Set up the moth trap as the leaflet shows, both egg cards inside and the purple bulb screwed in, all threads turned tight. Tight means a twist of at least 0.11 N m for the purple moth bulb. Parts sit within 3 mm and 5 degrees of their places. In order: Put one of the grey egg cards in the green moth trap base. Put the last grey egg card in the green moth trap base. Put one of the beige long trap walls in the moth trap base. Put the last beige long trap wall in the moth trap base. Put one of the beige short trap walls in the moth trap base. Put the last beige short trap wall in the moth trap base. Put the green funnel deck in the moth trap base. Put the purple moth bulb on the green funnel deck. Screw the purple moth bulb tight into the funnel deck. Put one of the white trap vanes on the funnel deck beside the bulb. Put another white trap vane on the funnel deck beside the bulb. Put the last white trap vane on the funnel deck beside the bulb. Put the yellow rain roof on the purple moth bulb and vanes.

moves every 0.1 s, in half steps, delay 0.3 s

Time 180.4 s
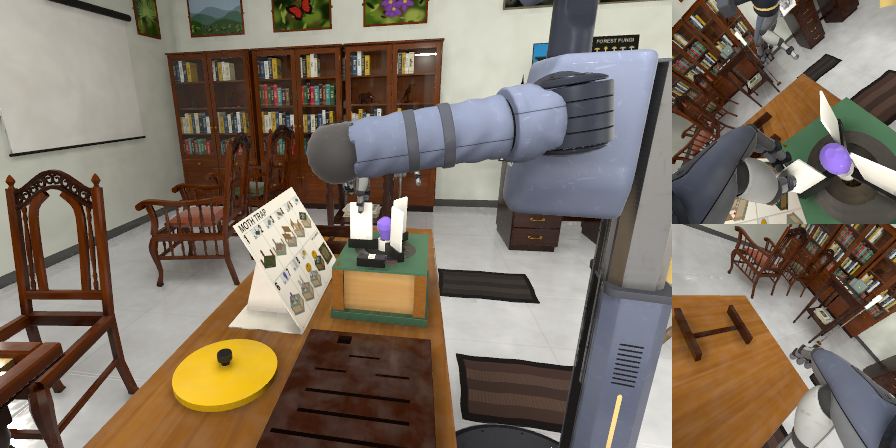C517 R557565577496600499470500595096t514473614i521621615m504622615r488622612l472615594e643506581 L514568506501600503476503403004t515463625i524444626m507444626r490457555l478458551e499519402

L471462466498480499500t500519499i500485499m500483500r500502507l501502506
L454486447498470499500i500486500m500486500r500500504l500501503e498480442
L445498438498466499500t500507500r500500504l500500503e500484429
L445500438500464500500l500500502e504486431
L447502439500464500500r500500502
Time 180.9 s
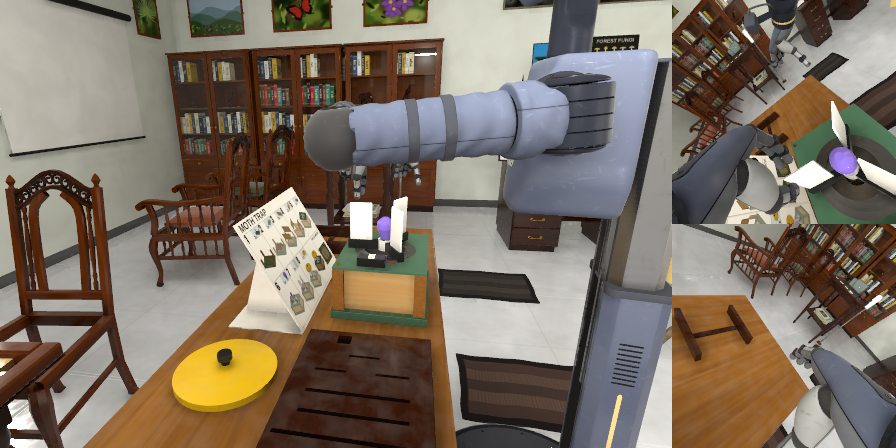C517 R557565577495600498470500595096t514473614i521621615m504622615r488622612l472615594e643506581 L511556502501600503484503401032t515477625i523431626m507430625r490459560l478460555e499513398

L447498439498464499500r500500502
L447500439498464499500l501500501
L445500438498464499500r500501501
L445500438498464499500
L447500439499464502500
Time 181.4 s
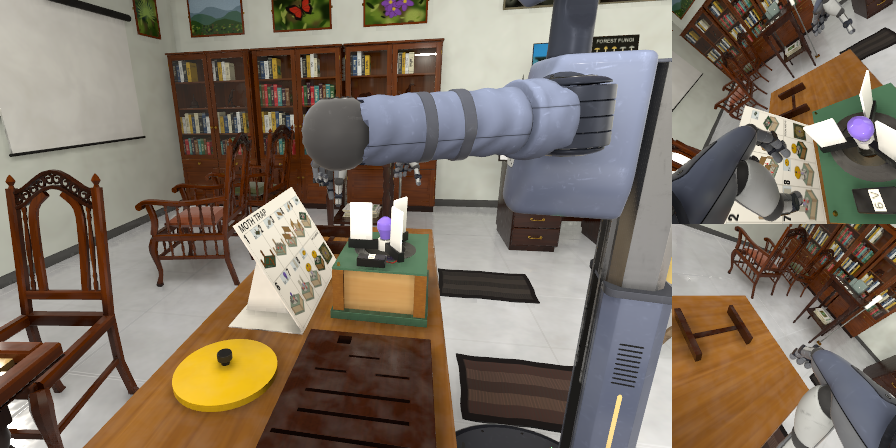C517 R557565577495600499470500595096t514473614i521621615m504622615r488622612l472615594e643506581 L497556485501600503518503402047t515484625i523423626m507422625r490459565l478460558e500510380

L447500439499464502500
L447500439498466499500e515488460
L447500439498466499500
L444500440497464501500
L446504440498464499500
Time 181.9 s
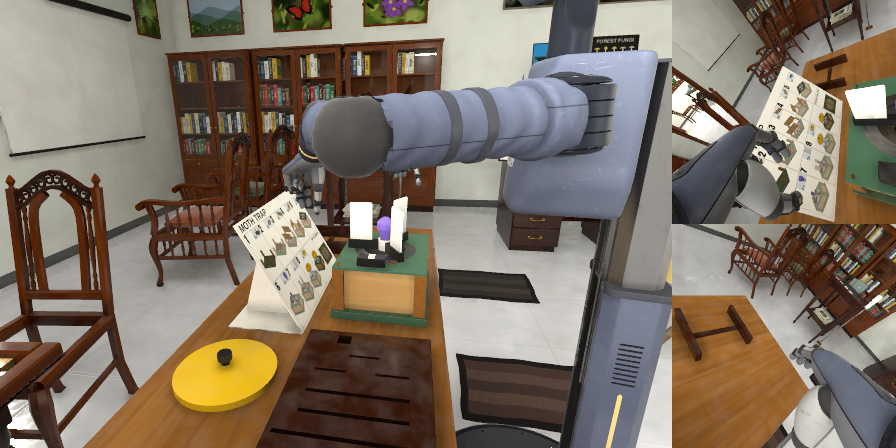C517 R557565577495600499470500595096t514473614i521621615m504622615r488622612l472615594e643506581 L482556468500600502550502413047t515484625i523423626m507422625r490460566l479460559e504510366

L448510441500466500500
L451522443499468502500
L454538447497470501500
L458558452498472499500
L461572455500474500500
